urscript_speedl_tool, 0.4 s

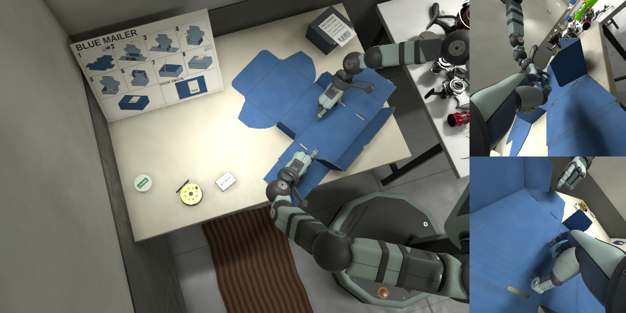R 315 1282 541, 9 99 -9, -76 1 -65, 41, tips 12 3 98, 13 76 99, 5 37 62, -8 34 55. L 216 1240 345, 22 93 31, -53 38 -76, 0, tips 28 -66 79, 24 -93 102, 5 -34 54, -8 -32 49. Base. Camera 1291, -1 96 28, 100 1 0

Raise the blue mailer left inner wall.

speedl(in_tool([0.001, 0.003, -0.001, 0.00, 0.00, 0.00]), a=5) # right
rq_move(121) # right
set_thumb([0.000, -0.002, 0.001]) # right
set_index([0.000, 0.000, 0.000]) # right
set_middle([0.000, 0.000, 0.000]) # right
set_ring([0.000, 0.000, 0.000]) # right
speedl(in_tool([-0.007, 0.140, -0.101, 0.14, -0.10, -0.21]), a=5) # left
rq_move(255) # left
set_thumb([0.000, 0.000, 0.000]) # left
set_index([0.000, 0.000, 0.000]) # left
set_middle([0.000, 0.000, 0.000]) # left
set_ring([0.000, 0.000, 0.000]) # left
set_base([0.000, 0.000, 0.000])
